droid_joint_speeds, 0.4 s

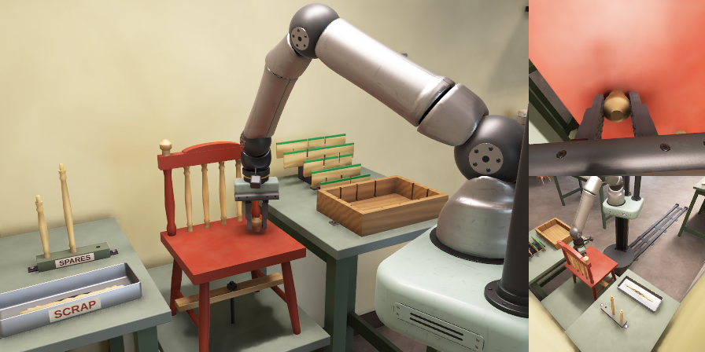R joints -8 56 -18 90 25 38 20, 609 -43 72, 0 0 -100, 67 74 0, 28. Torso joints 585. Base. Camera -215 820 585, 65 -70 -30, -74 -68 -1

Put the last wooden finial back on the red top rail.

[-0.05, -0.35, -0.06, 0.06, -0.16, 0.26, -0.19, 1.00, 0.000, 0.000, 0.000, 0.000]
